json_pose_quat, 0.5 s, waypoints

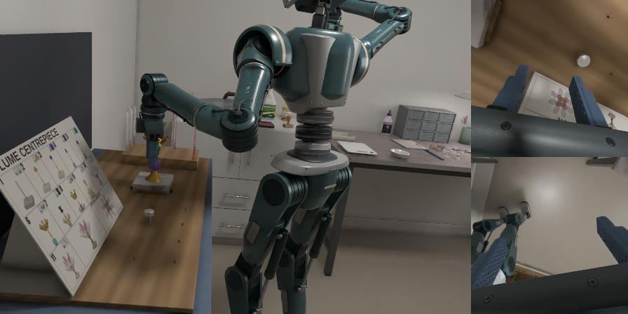R 313 -475 502, 0 0 -100, 0 -100 0, 110. L 166 488 178, 1 -1 -100, -91 40 -1, 52. Base. Camera -784 1070 548, 69 -66 -30, -66 -74 11
{"right": {"position": [0.313, -0.475, 0.502], "rotation": [0.000, -1.000, 0.001, -0.001], "gripper": 0.110}, "left": {"position": [0.166, 0.488, 0.178], "rotation": [0.001, -0.546, 0.838, -0.005], "gripper": 0.052}, "base": [0.000, 0.000, 0.000]}

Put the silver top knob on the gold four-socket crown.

{"left": {"position": [0.101, 0.526, 0.086], "rotation": [0.001, -0.736, 0.677, -0.002]}}
